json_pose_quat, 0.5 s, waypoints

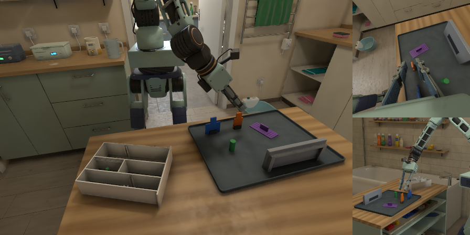R 427 336 915, -17 62 -77, 97 26 0, 30. Base. Camera 984 144 1232, -83 -3 -55, -1 100 -5
{"arm": {"position": [0.427, 0.336, 0.915], "rotation": [0.271, -0.572, -0.747, -0.205], "gripper": 0.030}, "base": [0.000, 0.000, 0.000]}

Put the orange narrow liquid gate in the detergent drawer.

{"arm": {"position": [0.423, 0.344, 0.876], "rotation": [0.268, -0.574, -0.745, -0.210]}}
